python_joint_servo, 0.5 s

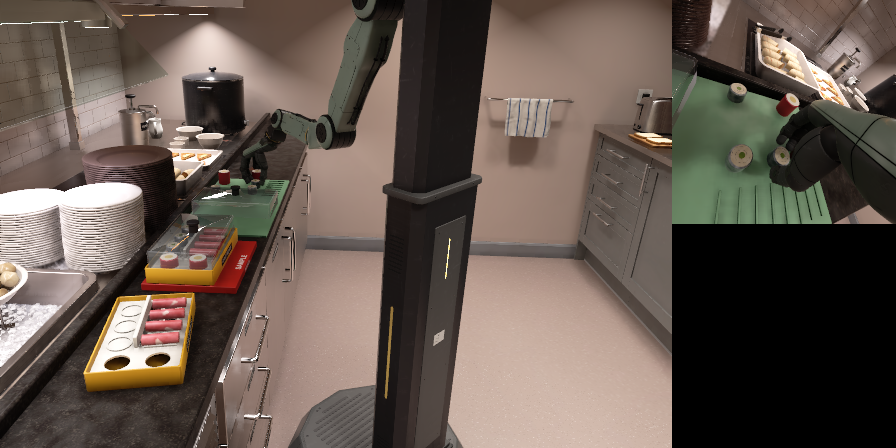R joints 13 22 69 17 -59 -30, 713 -72 929, -1 0 -100, 98 22 -1, 38, tips 19 28 149, 31 85 150, 8 85 150, -13 48 80. Torso joints 834. Base. Camera -826 1032 1510, 66 -65 -37, -70 -72 2
arm.servo_j([0.221, 0.390, 1.212, 0.300, -1.029, -0.519])
arm.gripper.move(0.038)
arm.move_thumb(0.019, 0.028, 0.149)
arm.move_index(0.031, 0.085, 0.150)
arm.move_middle(0.008, 0.085, 0.150)
arm.move_ring(-0.013, 0.048, 0.080)
torso.move(0.834)
base.move(0.000, 0.000, 0.000)

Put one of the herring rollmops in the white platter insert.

arm.servo_j([0.220, 0.391, 1.202, 0.301, -1.019, -0.521])
arm.gripper.move(0.029)
arm.move_thumb(0.020, 0.034, 0.149)
arm.move_index(0.031, 0.080, 0.150)
arm.move_middle(0.008, 0.080, 0.150)
arm.move_ring(-0.013, 0.049, 0.079)
